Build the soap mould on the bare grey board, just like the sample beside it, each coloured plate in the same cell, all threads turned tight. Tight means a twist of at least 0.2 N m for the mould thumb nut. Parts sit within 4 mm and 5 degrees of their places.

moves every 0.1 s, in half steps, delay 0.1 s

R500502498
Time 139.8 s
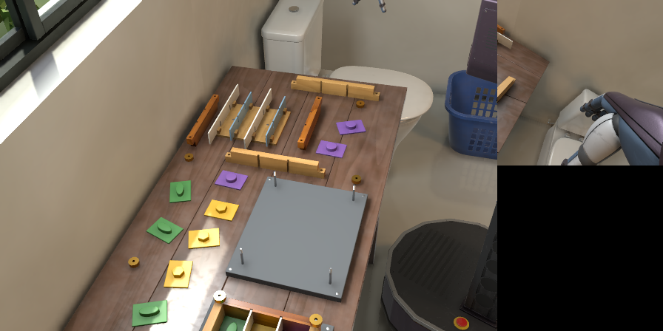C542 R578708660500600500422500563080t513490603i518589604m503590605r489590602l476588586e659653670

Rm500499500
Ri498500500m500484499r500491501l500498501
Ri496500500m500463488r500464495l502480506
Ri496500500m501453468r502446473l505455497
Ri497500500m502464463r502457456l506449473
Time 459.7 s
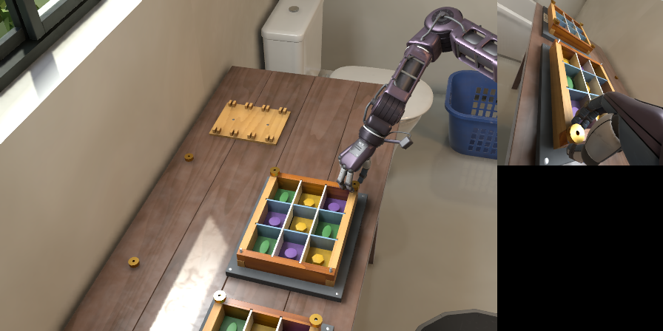C542 R549748505500600500417500444027t510520604i521558605m505562606r492534548l482534544e608681566

R500502498500462500500i499503501m500498500l500499505
R500502498500464500500t501500500i499500500r500500503
R500502498500464500500t501501500r500500502
R500502498500464500500r500500502
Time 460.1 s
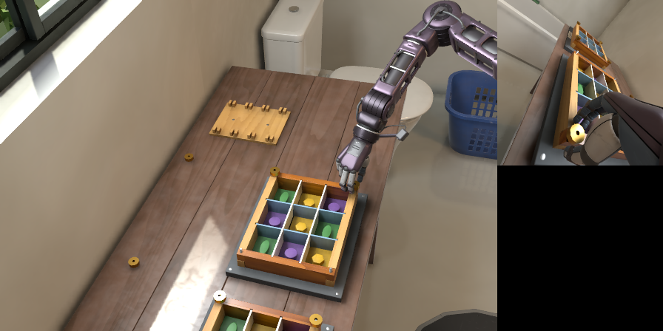C542 R549748506500600500437500422031t512517604i520561605m505561606r492534554l482532549e606676565

R500502498500462500500
R500500498500458500500
R503500497500454500500
R503502497500452502500e489516493
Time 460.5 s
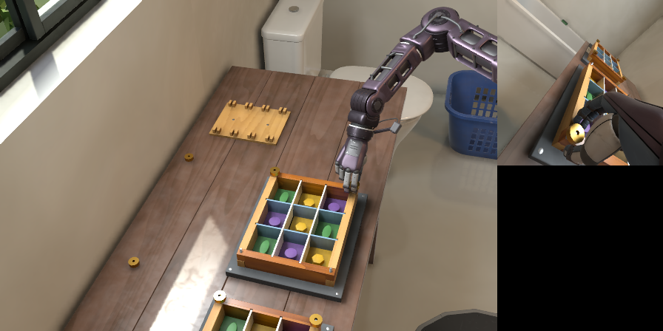C542 R549748506500600500457500410030t512518604i520561605m505561606r492534555l482532549e605680565

R500502498500450502500l501500501
R500502498500460500500
R500502498500478500500
hold
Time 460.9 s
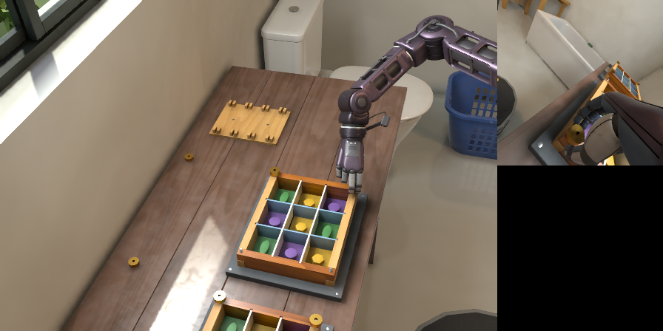C542 R549748506500600499486499401030t512518605i520561605m505561606r492534556l482532550e602685563

hold
hold
R501500496502500500500t500505500i500496500m500494500
hold
Rt500505500i500496500m500494499
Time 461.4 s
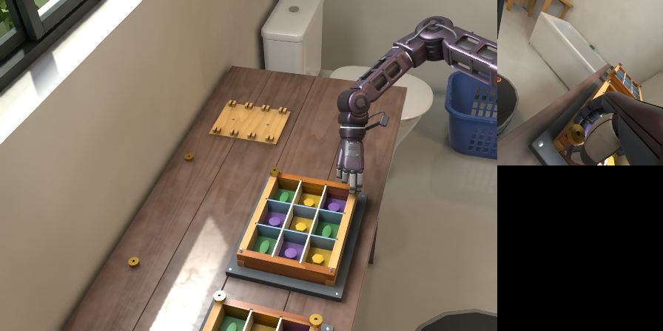C542 R549748505500600500487500401026t512520605i520559605m505558606r492534556l482532550e602684562

Rt500505500i500496500m500494499
Rt500502500i500496500m500499499
Rt500499500i500496500
Rt500503499i501500500m500498499
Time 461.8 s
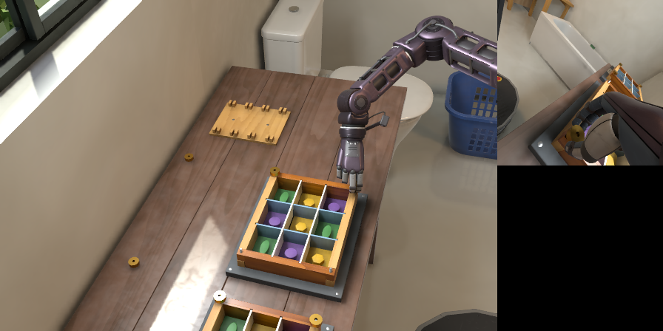C542 R549748505500600500487500401020t512523605i520555605m505556605r492534556l482532550e602684562

Rt501513497i499496499m500493498r500500499l500501499
Rt502523493i499491497m499488496r500500497l500500498
Rt503527489i498488495m499485494
Ri498488496l501500498
Ri498488496m500485494r500500498l501500498
R501502496500506500500r500500498
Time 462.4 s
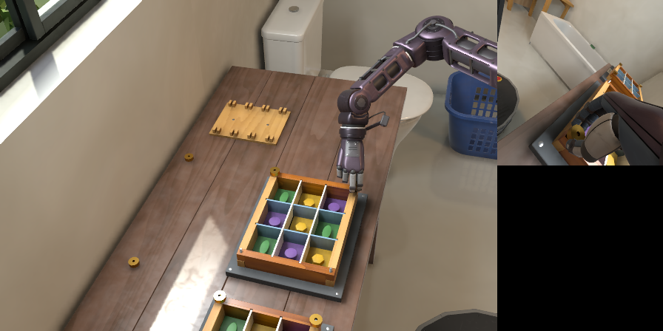C542 R549748506500600500487500401016t513525604i520554605m505555605r492534553l483533548e602684563

R501502496500518500500r500500498l500500498
R500502498500526500500
R500500498500532500500t503526489r500500498l500500498
R499500498500534500500
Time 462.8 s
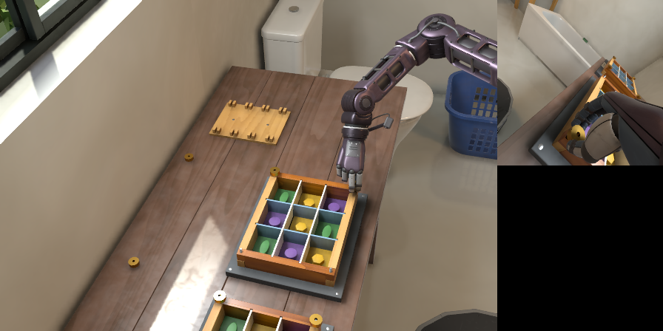C542 R549748505500600500472500404016t511525604i520553605m506556606r492534550l483533546e604683564

R499502498500534500500m498484493r500500498l500501498
R499502498500534500500e509468504
R498502500502534500500t508526490i498491497r499501499
R496502499502536500500t510526490l500501499
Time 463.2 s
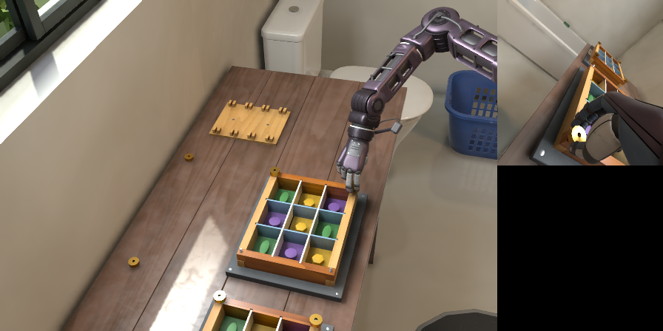C542 R549748505500600499453499412016t507525604i520551604m506556606r492534549l482534544e605680565

R496502501500536500500e508476502
R498502501500534500500t512526490r500501499e509488504
R498502500500534500500t513526489
R496502499502536500500
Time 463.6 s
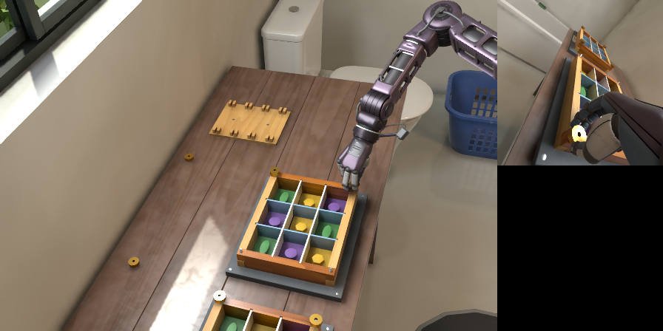C542 R549748505500600499434500424015t506526604i521551605m505556606r491535548l482535543e606676565

R496502499502536500500t515526489i497491496m499483492r500501499l500501500
R496502501500536500500
R496502501500536500500
R496500501502536500500t517526489i497491497
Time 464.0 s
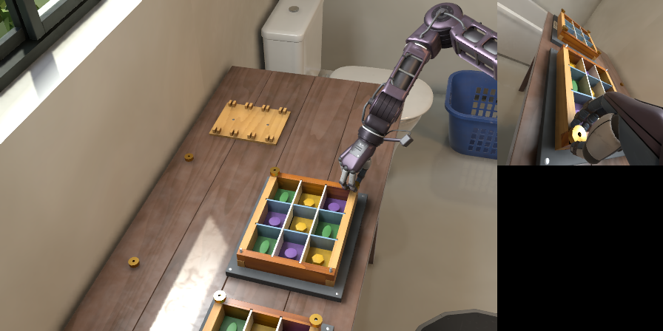C542 R549748505500600499419499441015t506526604i521551604m503556606r492536547l482535543e607678565

R495500503502534500500
R495500503500526500500
Rt518527488i497490496
hold
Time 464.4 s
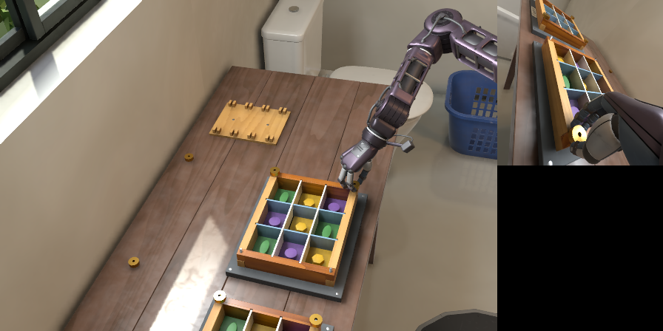C542 R549748505500600499410500457015t507526604i521551604m503556606r492536547l482536543e608682566

R495500503502504500500
Rt515528488i497489496m501481492
Rt494516493i498492497m502484494
Rt494506498
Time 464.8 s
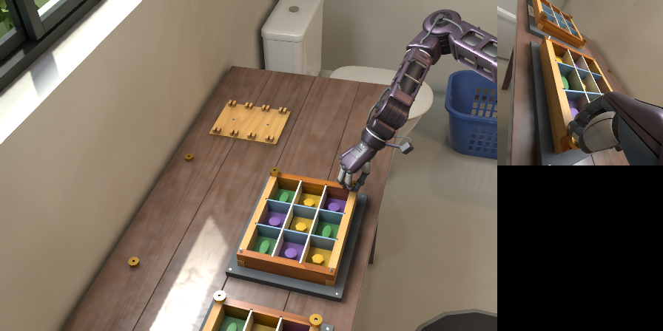C542 R548748504500600499409499458000t525544597i520549604m503551605r492536547l482536543e607682566

R505502505502506500500t493498502i499497499m500494497r500500501l500500501
R505502503t492484506i500505501m500503499r500499505l501498504
R507504504502486499500t491474507i501511502m500509500
R507504504502464499500t489470507i501512501m501510500r500499507l500499503e500468498
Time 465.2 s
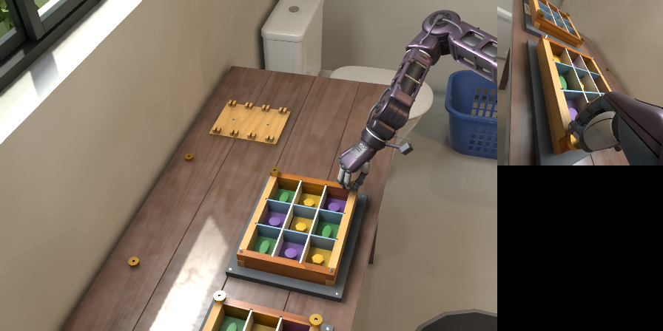C542 R548748504499600499409499459000t524544598i519551604m505553605r492535550l482534545e607683566

R504504507502456500500t487468506m500508501r500499504e499460496
R502506509502458500500t486466505i500503500m500503500l500500501
R499504504500460500500t489482500r500500501l500500501e495472495
R499502498500462500500t498501500m500499500r500500501l500500501e497490497
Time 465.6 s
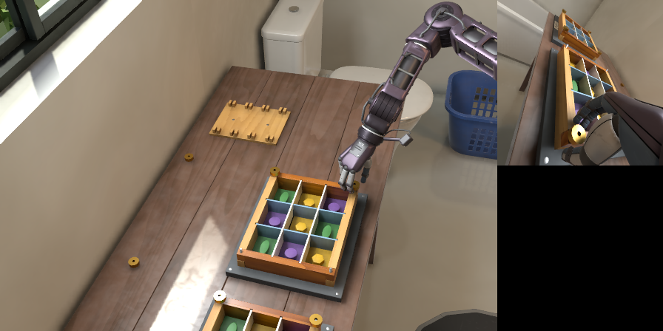C542 R549748505500600500423500436038t511510605i520561605m505562605r492534555l482534547e607677565

R499502496500464500500t502508500l500500501
R500502498502464500500t504509500l501499502
R500502498502462500500
R500502498500460500500l500500501
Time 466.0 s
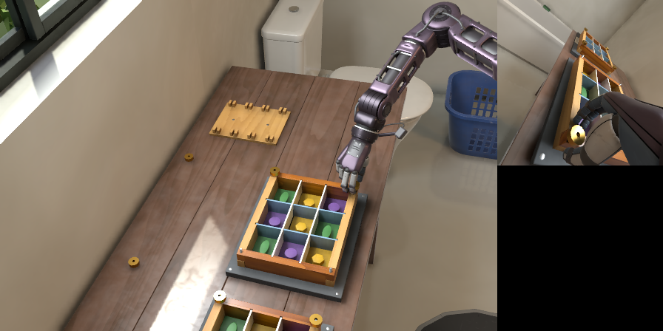C542 R549748505500600500442500419033t512516604i520561605m505561605r492534556l482533549e606677565

R501500496500456500500l500500501
R502500499500454500500t500501500
R501500496500452502500
R500502498500452502500e484514490
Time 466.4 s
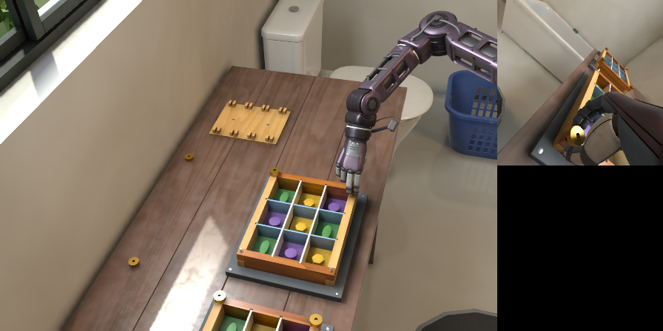C542 R549748505500600500469500405031t513517604i520561605m505561605r492534556l482533550e604682564

R500502498500468500500
R500502498500486500500
hold
hold
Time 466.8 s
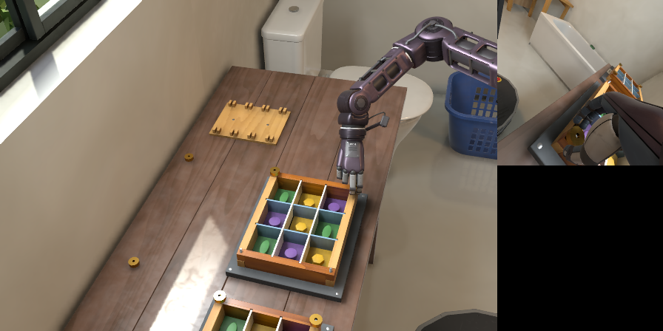C542 R549748505500600499487499401031t513517604i520561605m505561605r492534556l482533550e602685562

R500502500t500505500i500495500m500495500
R500502502
Ri500495500m500495500
R502500500500502500500t500504500i500495500m500495500
R502500499500512500500t500504500i500495500m500499500
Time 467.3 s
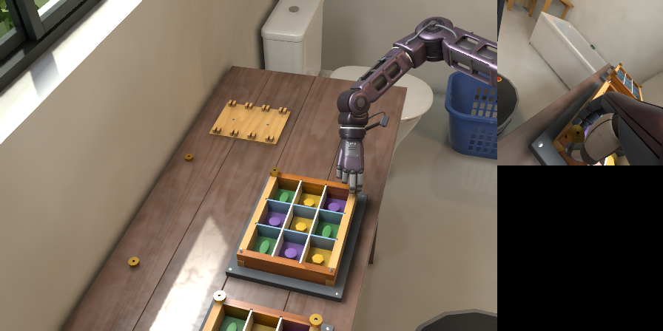C542 R549748505500600499487499401022t513522604i520556605m505557606r492534556l482533550e602685563

R500502498500522500500t500501500i500499500m500498500
R500502498500530500500t501510497i499495498m500494497r500500499l500500499
R500502498500534500500t502519493i498491496m499489495r500500497l500500498
R500500498500534500500t502518494i498491497l501500498
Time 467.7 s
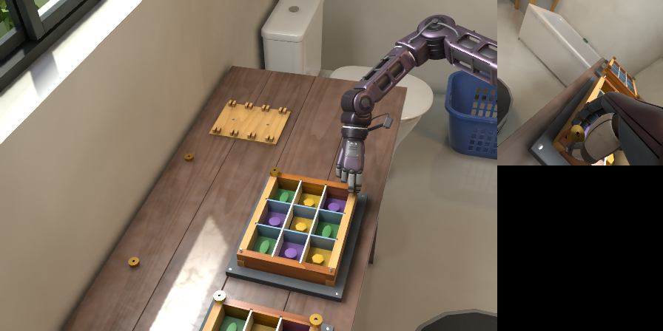C542 R549748505500600499472499404019t512523604i520554605m505556606r492534555l482533550e604683564

R500500498502534500500t503518494i499491497l501500498e509466504
R498500500502534500500t504519493i499490497m500488495r500500498l501500498
R498500500502534500500t505522492i498489497m500487495r500500498
R498500500500534500500t506524491i497489496m500485494r500500498l500500498
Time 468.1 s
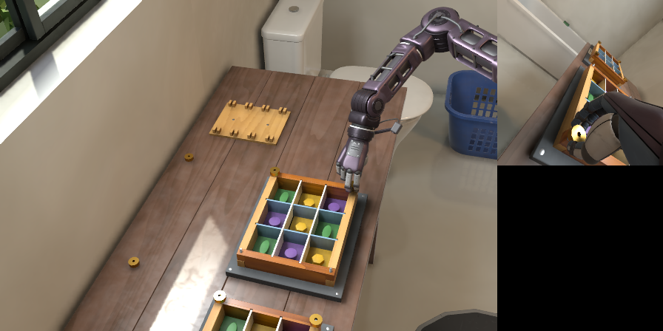C542 R549748505500600500453500412017t511525604i521553605m505556605r492534553l483533548e605679565

R498500500500534500500r500500498l500500498
R498500501500534500500r500500498e509488504
R498500501500536500500t508524491m498484493r500500498l500500498
R496502501500536500500
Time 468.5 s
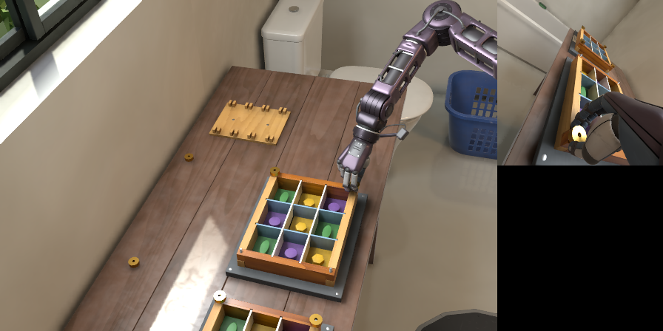C542 R549748505500600500434500424016t509525604i520551604m507556606r492534550l482533545e606675565

R495502503502536500500t511524490i498491497r500501498l500501499
R495500503502536500500
R495500505502536500500
R492500506502534500500t513524490i499493497m498482492r499501499l500501499
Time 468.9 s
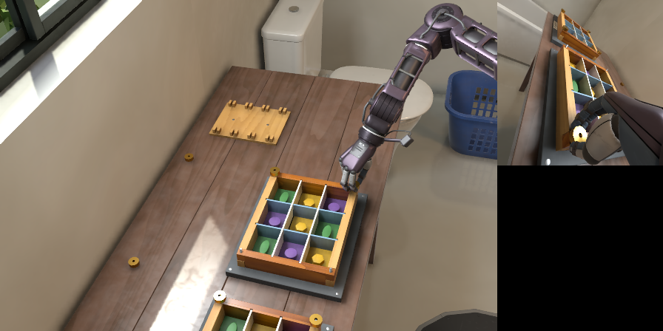C542 R550748504500600499419500442015t507525603i519550604m506557606r492534548l482534544e607679566

R492500506502532500500
Rt506520492m498480491
R493502511502510500500t496515494i499493498m498483494r500501500
Rt494510496i499493498
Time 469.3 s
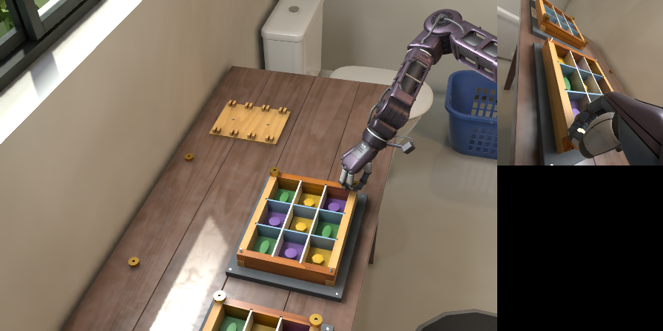C542 R549748503500600499410500457000t522539599i519547603m506555606r491535547l482535543e607682566

R501504513502504500500i498491497
Rt494510496i498490497m500485493
Rm500484493
Rt494510495
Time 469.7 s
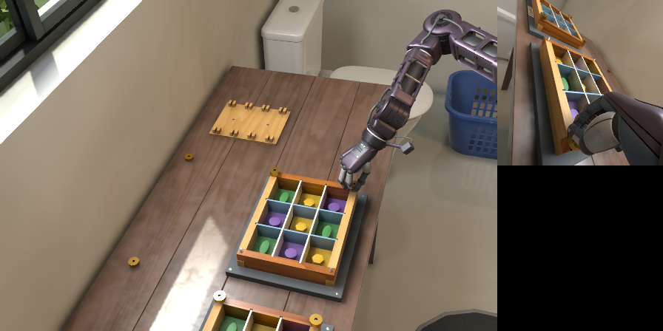C542 R549747503500600499409499458000t522541599i519547604m505553606r492536547l482535543e607682566

R499506514502504500500t494507497i499492497m500486494
R499506514502508500500t493495502i500501499m500494497r500500502l500500501
R501506515502496499500t491482505i501511501m501504499r500498507l501499505
R501508513502474499500t490477505i501513501m500508499r500499505l501498506
R501506513502460499500t489472505i500511501m500508499
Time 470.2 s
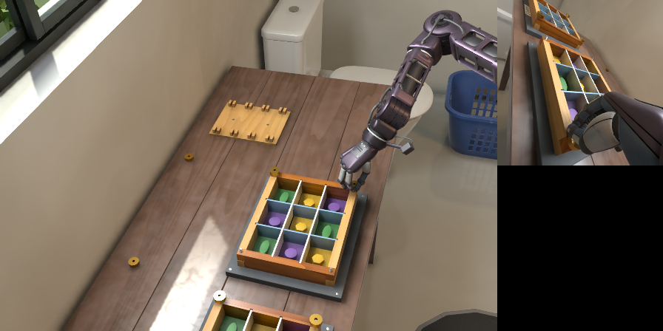C542 R549747504500600499410499456001t524541599i520553605m505555605r492534551l482534546e608681566

R503506511502458500500t487468505m500505500r500500502l500499503e497456495
R503508513502460500500t485465505e497462495
R498508510502462500500t483473501r500500502l500500501e495484495
R498504500502464500500t497499500r500500501e497498497
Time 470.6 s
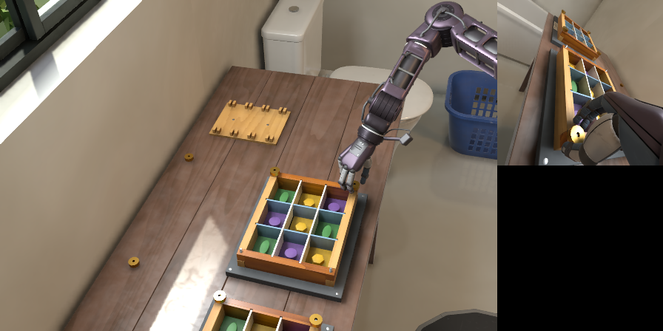C542 R549748506500600499425499434039t511510604i520561606m505562605r492534554l482532550e607676565

R499502494502462500500t503510500m500499500
R501502494500462500500t505513500
R500500498500462500500
R500500498500458500500
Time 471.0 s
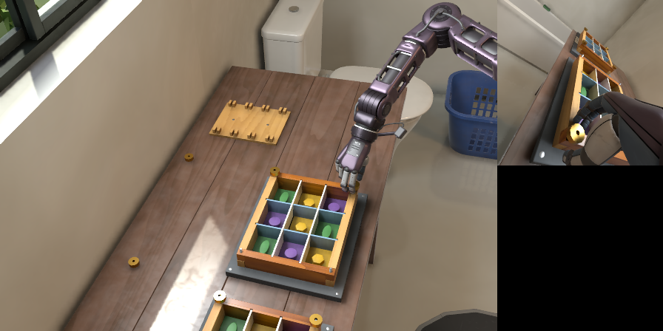C542 R549748506500600500442500419034t511514604i520561606m505561605r492534555l482533550e606678565

R500502498500454500500t501501500
R501502496500452500500
R500502498500450502500
R500500498500458502500
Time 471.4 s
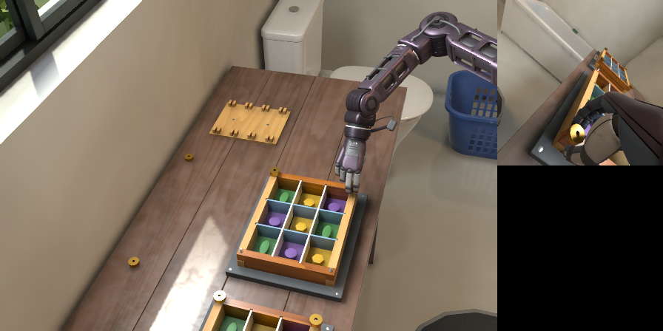C542 R549748506500600499468500405031t512517604i520561606m505561605r492534555l482533550e604684564

hold
hold
R503502497
hold
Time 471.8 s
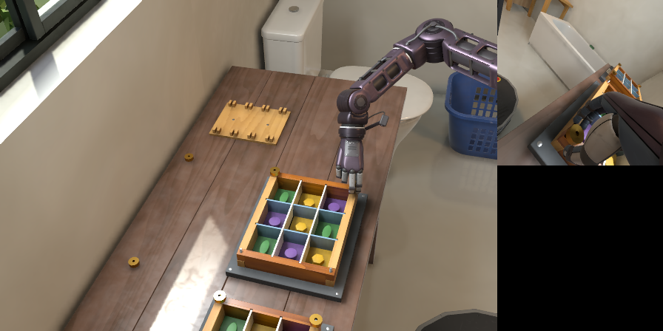C542 R549748506500600499487499401031t513517604i520561606m505561605r492534555l482533550e602686563

Rt500504500i500494500m500495500
hold
Rt500504500i500494500m500495500
Rt500504500i500494500m500495500
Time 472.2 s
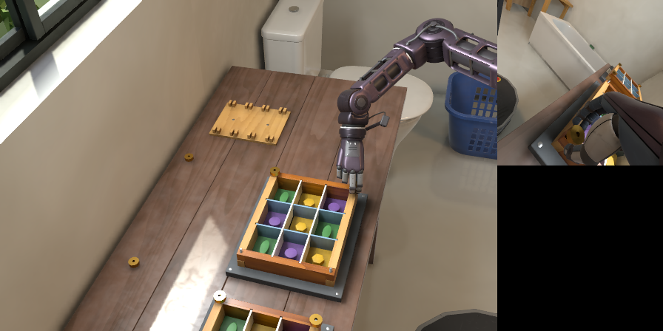C542 R549748505500600499486499401023t513520604i520556606m505557605r492534555l482533550e602686563

R500502498i500494500m500497500
Ri499497499m500498499
Rt501513496i499493497m500494497r500500499l500500498
Rt502523492i498488495m499489495r500500498
Rt503525490i498486495m499488495l501500498
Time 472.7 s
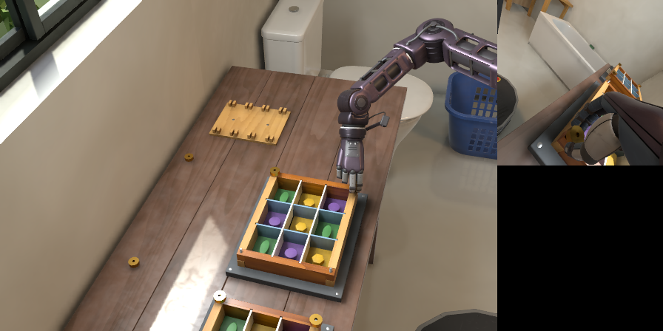C542 R549748505500600499486499401020t513522604i520554606m505555605r492534555l482533550e602686563

Rt503525491i498485495m499487495r500500498l501501498
Rr500500498
R500500498502510500500i497485495r500500498l500500498e503484503
R500500498502522500500r500500498l500500498
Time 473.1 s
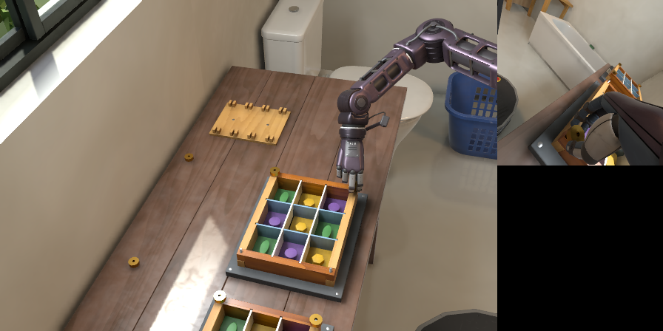C542 R549748505500600499485499401017t512524604i521553605m504554605r492534552l483533547e602686563

R500500498500532500500
R500500498500534500500t505525490r500500498l500500498
R500502500500534500500
R498502500500534500500t507525490r500500498l500501498e509468504
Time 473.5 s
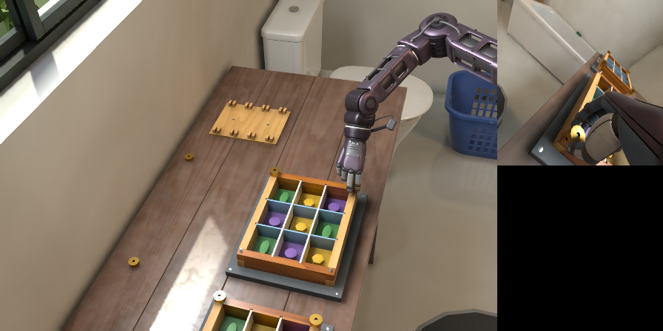C542 R549748505500600500463500407016t511524604i520552605m504554605r492534549l482533544e605683565

R498502501500536500500
R496502501502536500500
R496502501500536500500i498488496m500486494r500501499l500501499
R496502501500536500500e506480501
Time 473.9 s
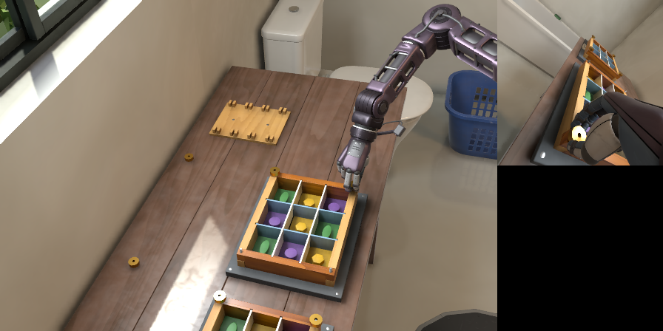C542 R549748505500600500445500416015t511525604i520551605m505555605r492534548l482534543e606678565

R495502503500536500500e509496504
R495502503502536500500
R495502503502536500500t509524491i498491496m499484493r499501499
R495502505502536500500
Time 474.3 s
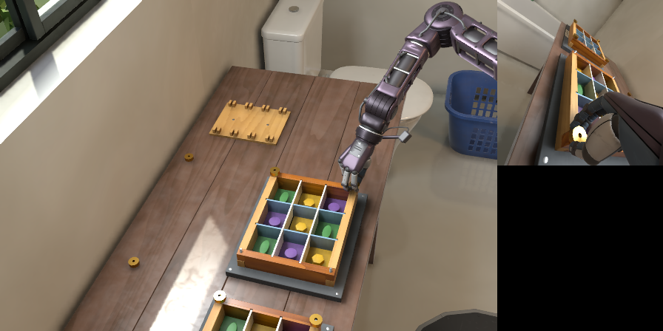C542 R550748505500600499427500431015t508525603i520549605m505556606r492535547l482535543e607677565

R495502505500534500500t512524491m499483492
R492502506500530500500
R495500505500520500500
R495500503502512500500t513523491i496490496
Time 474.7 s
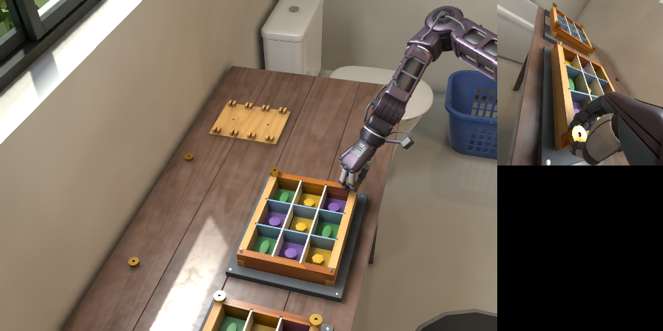C542 R549748505500600499415499448015t507526603i521549605m505557605r491536547l482535542e608681566

hold
Rt515523491
R495502505502502500500
Rt516524490
hold
Rt509513497i498495498m500491497
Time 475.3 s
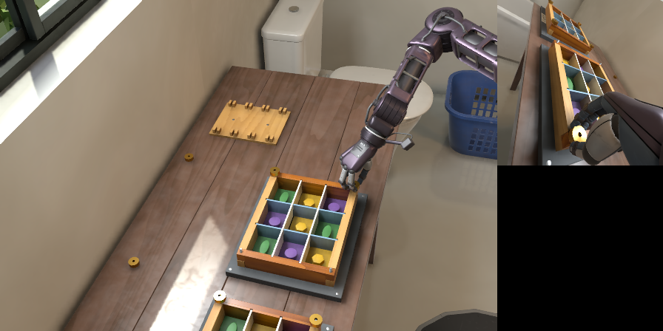C542 R549748505500600499414499449015t508525603i521550605m505557605r491536547l482535542e608681566

Rt496500500i501500500m500499500
Rt491494500i501503500m500502500
Rt491494500i500505501m500504500
R495502505t495489499i501513500m500510499r500500501l500500501
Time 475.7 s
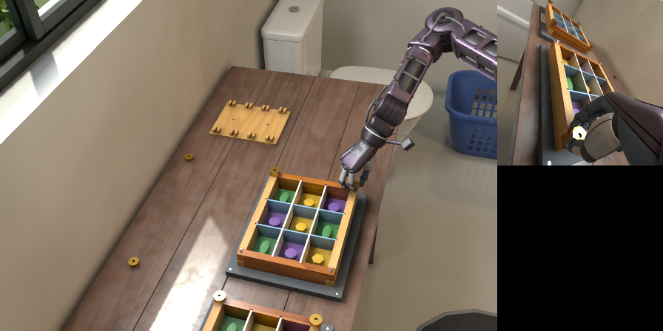C542 R549748505500600499414499449019t511523604i522552605m504558606r491536547l482535542e608681566

Rt499489500i499515499r500498505l500498504
Rt503492500i498512499m501504499r500499504l500499503
Rt504497501i498504500m501500500r501498504l501499505
Rt503500501r500500504
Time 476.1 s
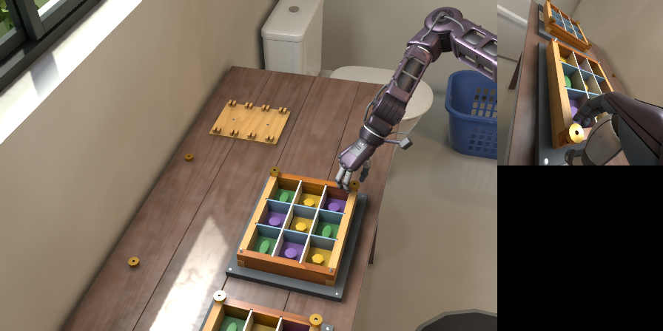C542 R549748506500600499414499450040t509513604i521566605m505567605r491534550l481534545e608681566

Rr500500504l501499503
R500494498m500499500l500499502
R500480498l500500501
R500466498r500500501l500500501
